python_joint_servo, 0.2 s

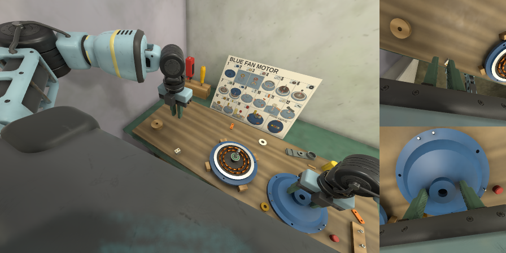R joints 91 55 -99 117 -105 77 -106, 388 -254 62, -1 0 -100, -18 -98 0, 63. L joints 118 52 -108 112 96 -81 56, 432 259 189, 0 1 -100, -2 -100 -1, 18. Torso joints 495. Base. Camera 112 35 574, 57 30 -77, 46 -89 0
right.servo_j([1.592, 0.963, -1.726, 2.039, -1.824, 1.342, -1.851])
right.gripper.move(0.063)
left.servo_j([2.051, 0.913, -1.889, 1.951, 1.668, -1.414, 0.985])
left.gripper.move(0.018)
torso.move(0.495)
base.move(0.000, 0.000, 0.000)

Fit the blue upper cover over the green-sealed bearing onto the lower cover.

right.gripper.move(0.023)
